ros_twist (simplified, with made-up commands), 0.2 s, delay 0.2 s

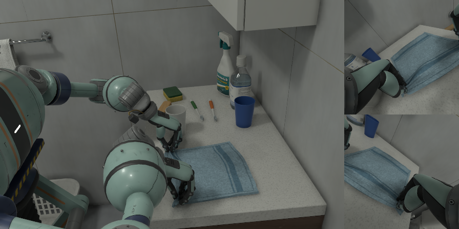R 474 8 887, 0 1 -100, 100 6 0, 0, tips 15 36 125, 21 51 126, 6 49 125, -13 47 122. L 459 222 888, -2 -1 -100, -100 -6 2, 0, tips 17 -37 125, 21 -52 126, 9 -52 126, -12 -47 122. Camera 463 -610 1479, 1 87 -49, 100 -5 -7

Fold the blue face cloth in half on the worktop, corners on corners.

right_twist: {linear: {x: -0.052, y: -0.005, z: -0.002}, angular: {x: 0.00, y: 0.00, z: 0.00}}
right_gripper: {position: 0.000}
right_thumb: {thumb_x: 0.000, thumb_y: 0.000, thumb_z: 0.000}
right_index: {index_x: 0.000, index_y: 0.000, index_z: 0.000}
right_middle: {middle_x: 0.000, middle_y: 0.000, middle_z: 0.000}
right_ring: {ring_x: 0.000, ring_y: 0.000, ring_z: 0.000}
left_twist: {linear: {x: -0.048, y: -0.003, z: 0.004}, angular: {x: -0.01, y: 0.03, z: 0.00}}
left_gripper: {position: 0.000}
left_thumb: {thumb_x: 0.000, thumb_y: 0.000, thumb_z: 0.000}
left_index: {index_x: 0.000, index_y: 0.000, index_z: 0.000}
left_middle: {middle_x: 0.000, middle_y: 0.000, middle_z: 0.000}
left_ring: {ring_x: 0.000, ring_y: 0.000, ring_z: 0.000}
